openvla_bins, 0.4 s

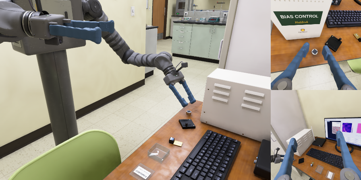R -78 -148 471, 99 10 -6, -10 44 -89, 124. L 258 58 925, 45 85 -28, -80 24 -54, 42. Camera 1232, 0 -91 -40

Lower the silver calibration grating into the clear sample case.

128 128 128 128 128 128 255 129 131 128 128 128 128 87
